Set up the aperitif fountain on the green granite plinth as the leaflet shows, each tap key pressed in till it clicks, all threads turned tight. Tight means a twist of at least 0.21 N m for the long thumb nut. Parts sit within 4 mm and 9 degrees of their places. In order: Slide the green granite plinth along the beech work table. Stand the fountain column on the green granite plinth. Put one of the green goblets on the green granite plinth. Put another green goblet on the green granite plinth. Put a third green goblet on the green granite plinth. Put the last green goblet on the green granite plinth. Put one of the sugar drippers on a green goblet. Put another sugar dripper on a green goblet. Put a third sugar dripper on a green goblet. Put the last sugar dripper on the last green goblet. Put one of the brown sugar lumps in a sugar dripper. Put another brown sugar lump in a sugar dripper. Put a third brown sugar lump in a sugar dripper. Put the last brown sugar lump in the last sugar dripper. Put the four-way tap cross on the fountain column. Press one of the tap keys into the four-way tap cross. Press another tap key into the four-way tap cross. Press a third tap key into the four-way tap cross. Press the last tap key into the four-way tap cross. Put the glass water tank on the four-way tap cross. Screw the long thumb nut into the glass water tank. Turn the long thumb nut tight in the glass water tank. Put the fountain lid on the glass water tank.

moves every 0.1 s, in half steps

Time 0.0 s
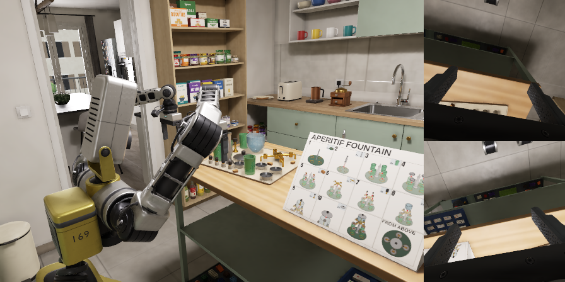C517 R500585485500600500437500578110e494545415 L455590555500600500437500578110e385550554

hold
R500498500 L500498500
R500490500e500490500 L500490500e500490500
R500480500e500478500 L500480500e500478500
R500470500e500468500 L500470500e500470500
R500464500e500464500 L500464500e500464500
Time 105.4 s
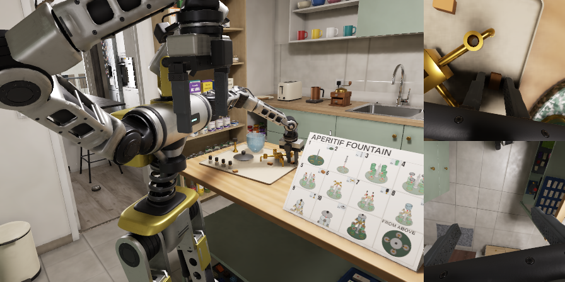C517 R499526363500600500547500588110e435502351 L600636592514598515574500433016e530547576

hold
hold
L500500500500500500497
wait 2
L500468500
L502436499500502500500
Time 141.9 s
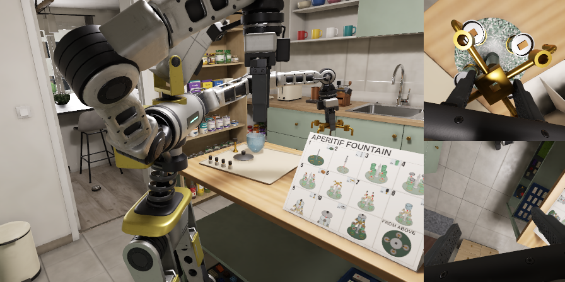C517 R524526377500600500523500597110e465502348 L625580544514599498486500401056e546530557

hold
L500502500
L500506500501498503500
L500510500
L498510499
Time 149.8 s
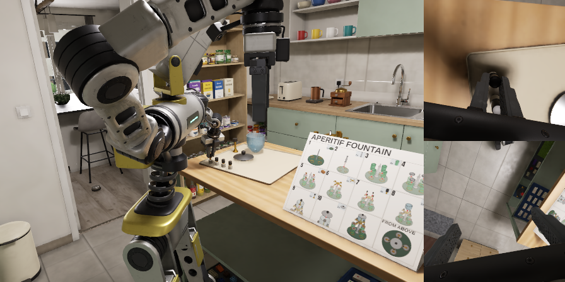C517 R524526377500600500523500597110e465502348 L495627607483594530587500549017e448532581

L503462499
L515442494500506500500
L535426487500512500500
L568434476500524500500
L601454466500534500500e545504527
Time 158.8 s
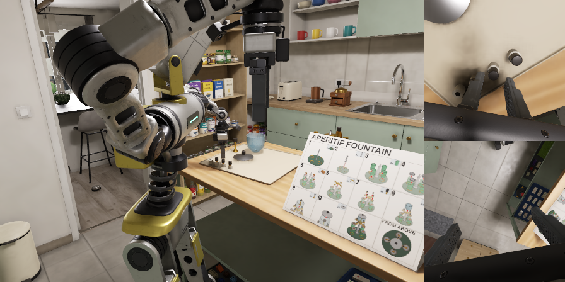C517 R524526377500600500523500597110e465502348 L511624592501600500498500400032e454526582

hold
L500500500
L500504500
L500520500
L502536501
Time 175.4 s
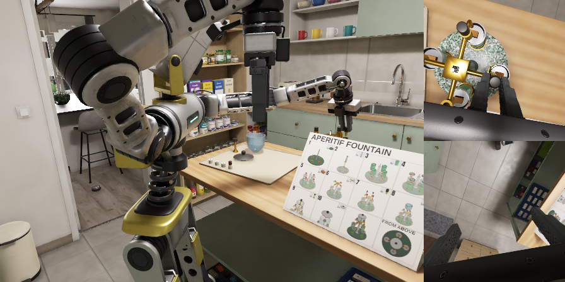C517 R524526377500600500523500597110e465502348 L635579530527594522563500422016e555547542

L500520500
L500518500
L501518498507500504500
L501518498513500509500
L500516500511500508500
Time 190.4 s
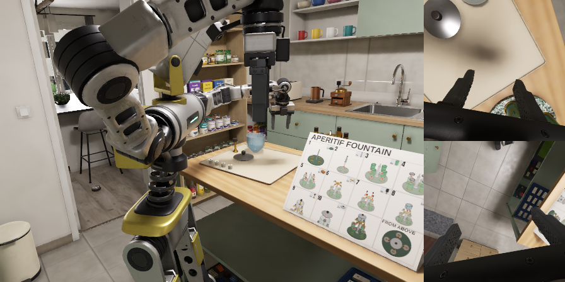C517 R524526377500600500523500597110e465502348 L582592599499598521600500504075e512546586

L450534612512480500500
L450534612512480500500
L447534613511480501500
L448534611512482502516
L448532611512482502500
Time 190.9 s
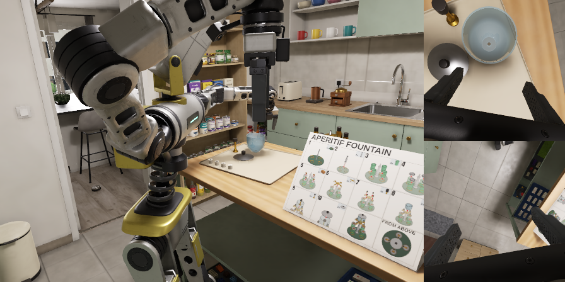C517 R524526377500600500523500597110e465502348 L568602630493595531598500522093e504544589

L450532607510480503517
L462526586508484502500
L473518561506490501500
L487510532504494500500
hold
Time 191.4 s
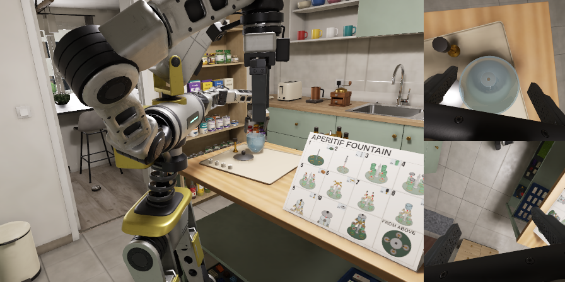C517 R524526377500600500523500597110e465502348 L560607648488593535594500533110e508546588

hold
hold
L500510496
L498522492
L499534493
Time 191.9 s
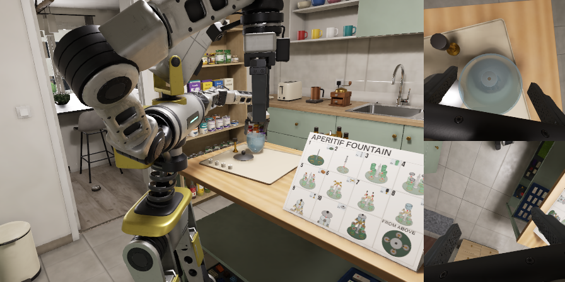C517 R524526377500600500523500597110e465502348 L560610647488593535594500533110e507546588

L500542496
L499540497
L500532500
L500518500
hold
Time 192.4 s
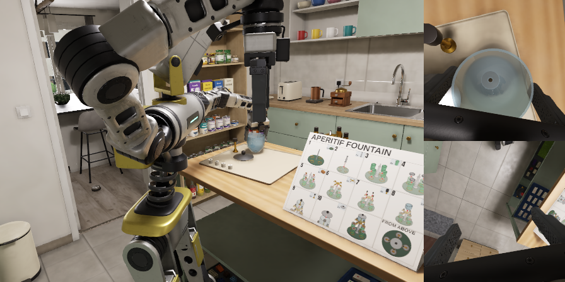C517 R524526377500600500523500597110e465502348 L560618647488593535594500533110e509549588

hold
L500498500500500500491
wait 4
L500500500500500500496
hold
hold
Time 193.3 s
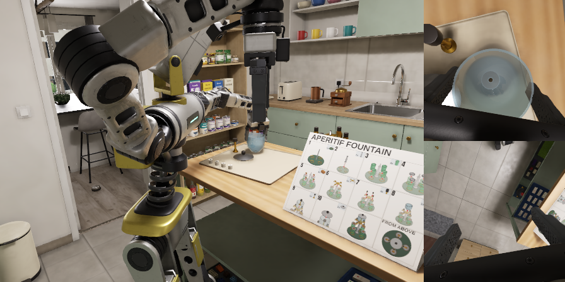C517 R524526377500600500523500597110e465502348 L560618647488593535594500533104e509548588

L501470498500502500500
L505436496
L512408482500508500500
L524396465500516500500
L537404445500524500500
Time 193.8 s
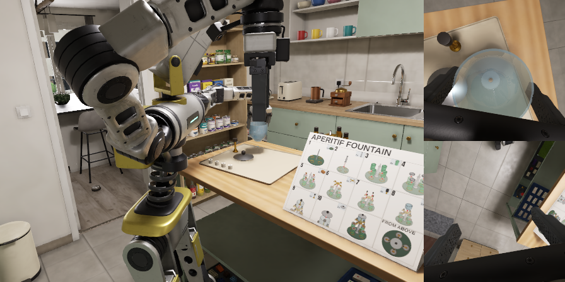C517 R524526377500600500523500597110e465502348 L563600642490593536596500526104e504544589

L548420428500532500500
L557436417500538500500
L561444410500540500500
L564448408500542500500
L564448408500542500500
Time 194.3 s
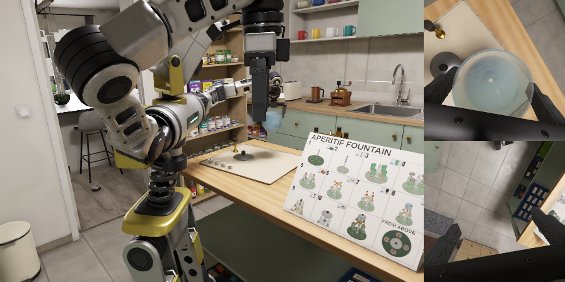C517 R524526377500600500523500597110e465502348 L578582620503593538600500491104e506544589

L563448407500542500500
Re498500499 L563448407500540500500e544496483
L563448407498540499500
L563448407498542499500
L562452404500542500500
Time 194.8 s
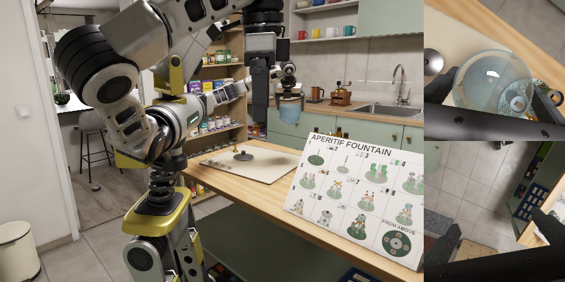C517 R524526377500600500523500597110e465502348 L595568594517593533588500453104e519543583

L565452403500542500500
L565456403500542500500
L563462402500542500500
L565470399501544498500
L566476397499546497500
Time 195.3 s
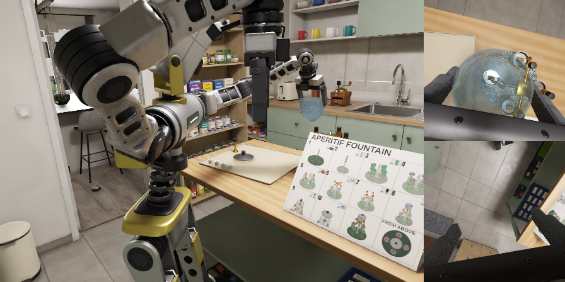C517 R524526377500600500523500597110e465502348 L615557564530593522558501419104e536540571

L566488397498544499500
L562500404500542500500
L544516428501530498500
L525526459499518497500
L509518484
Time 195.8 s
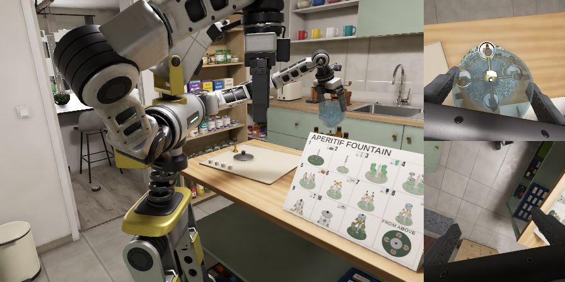C517 R524526377500600500523500597110e465502348 L627560545536593512533500405104e546539559

L501506498500502500500
hold
hold
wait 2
L498498499
L498496499
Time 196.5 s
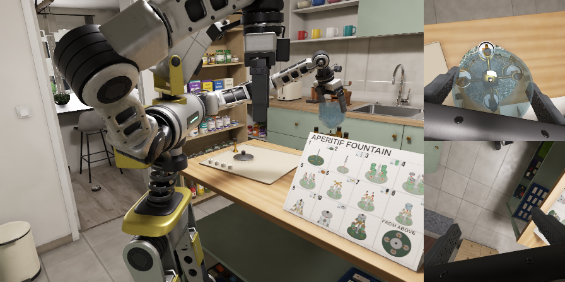C517 R524526377500600500523500597110e465502348 L627560545536593512533500405104e546540560

hold
hold
hold
L498502499
L498506499
L499510502
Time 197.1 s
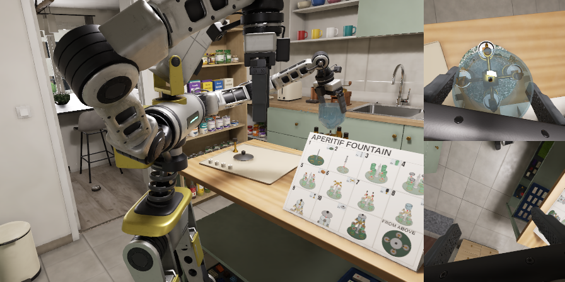C517 R524526377500600500523500597110e465502348 L627561545536593512533500405104e546540560

L499510502
L498510499
L499508497
L498508499
L500510500
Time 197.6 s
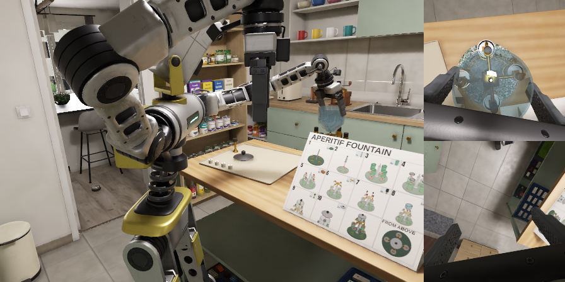C517 R524526377500600500523500597110e465502348 L627564545536593512533500405104e545541561

L500510500499500502500
L500510500
L500510500
L498510499
L498510499
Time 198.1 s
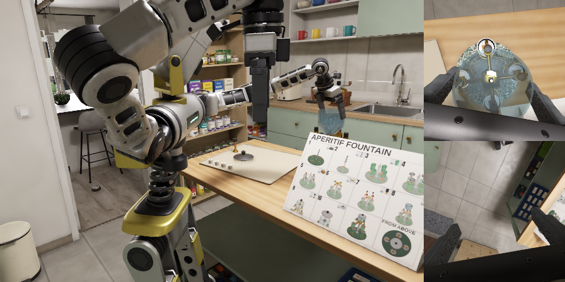C517 R524526377500600500523500597110e465502348 L627567545535593512533500405104e545543561

hold
hold
hold
L499502502500500500510
hold
hold
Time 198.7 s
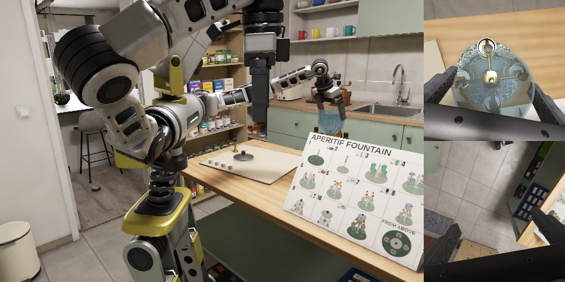C517 R524526377500600500523500597110e465502348 L627568545535593512533500405110e545543562

hold
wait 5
L500468500
L499438502
L491420509500498500500
L480422521499494502500
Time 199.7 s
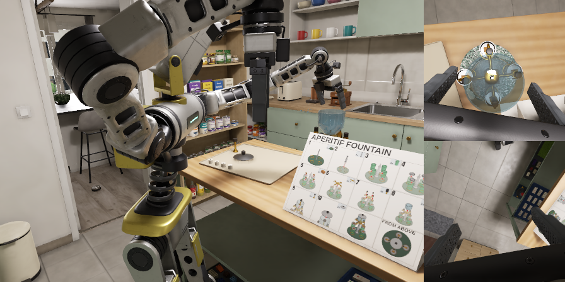C517 R524526377500600500523500597110e465502348 L626554546535593512534500406110e546538560

L456460547499484506500
L434504571498476508500
L423528583496472507500
L419532585495472509500
L417534585495470509500
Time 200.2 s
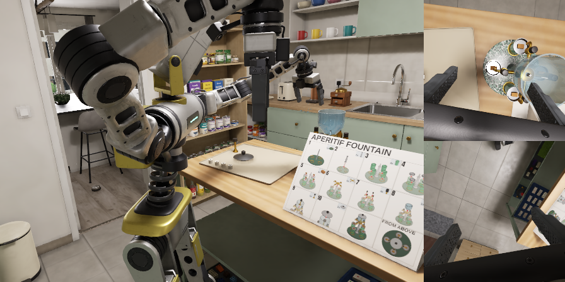C517 R524526377500600500523500597110e465502348 L609556564526595516552500415110e534540573

L418534583493470508483
L418536583493472508500
L418538583493472508500
L419540581493472508500
L421542582493472508483
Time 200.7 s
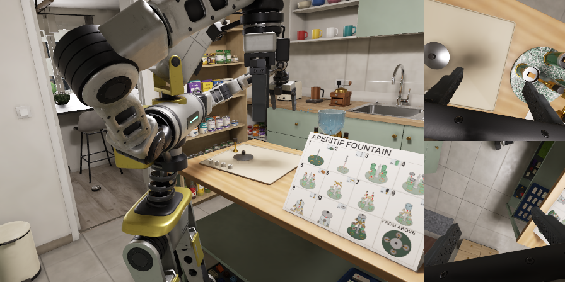C517 R524526377500600500523500597110e465502348 L584567589515598516575500434079e513543586

L422546580494472506500
L423550578493472505500
L424552577493472505500e427498517
L426554576493474505500e433500509
L427558574493474505500e438498505
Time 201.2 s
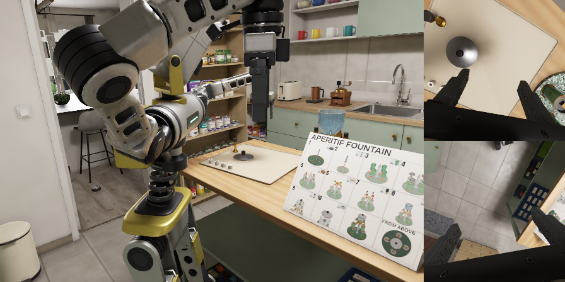C517 R524526377500600500523500597110e465502348 L563581611506599512590500456076e492542591

L427560574493474505483e444496501
L428560572494474503500e456498501
L428560572494474503500e462502499
L428562572493474501500
L430562573493474501500
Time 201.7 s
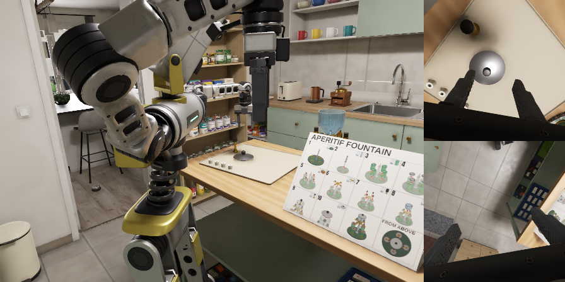C517 R524526377500600500523500597110e465501348 L543599631502600505598500480059e480542592

L431562572492476502500
L433558568493476501483
L447546555496480500500
L462532541497486501500
L482516520
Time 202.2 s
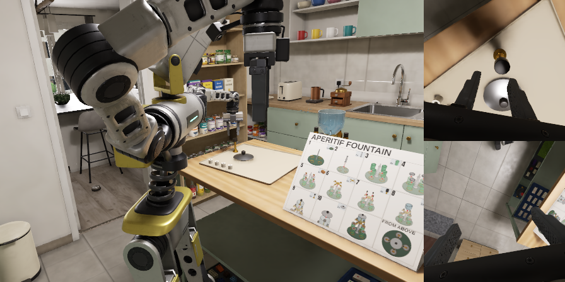C517 R524526377500600500523500597110e465501348 L529611645500600500600500498042e482544592

L494504506
hold
hold
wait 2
L501500498
hold
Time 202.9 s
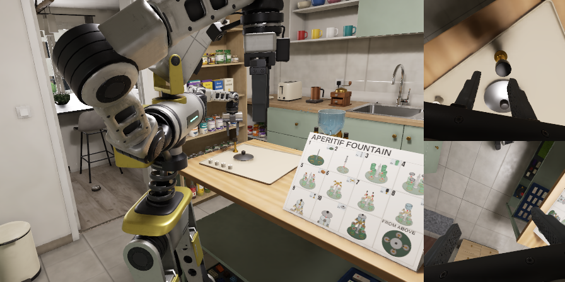C517 R524526377500600500523500597110e465501348 L528611646500600500600500498042e482544592

hold
hold
L507508504
L511514508
L515516510
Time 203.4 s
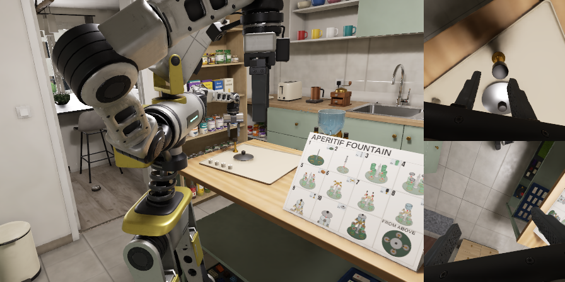C517 R524526377500600500523500597110e465501348 L530613647500600500600500498042e484544592

L512516511
L510528508
L506538506
L504534505e520512497
L502526501e510512499
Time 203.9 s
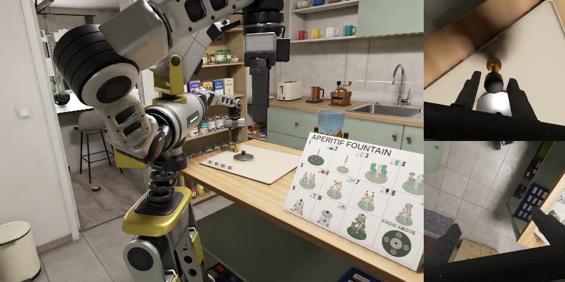C517 R524526377500600500523500597110e465502348 L532621649500600500600500498042e492547591

hold
L500502500
hold
L500500500500498500483
hold
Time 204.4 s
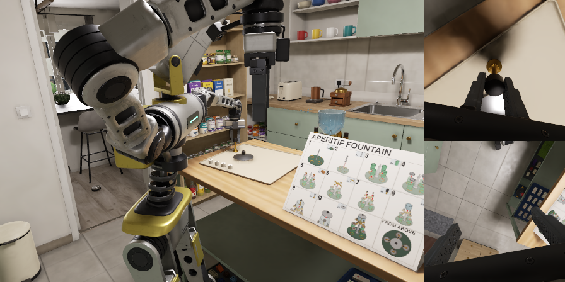C517 R524526377500600500523500597110e465502348 L532622648500600500600500499027e492548591

hold
L500500500500500500496
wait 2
L501478498
L506456494500496500500
L524442477500482500500
L545438459500468500500
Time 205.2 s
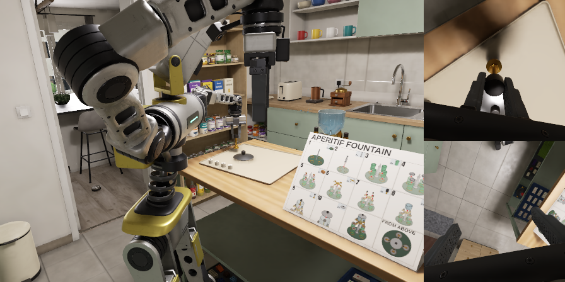C517 R524526377500600500523500597110e465502348 L534614646500600500600500505027e489546592

L557444449500458500500
L561458447500456500500
L550472454498464499500
L536482467498476499500
L518490485500488500500
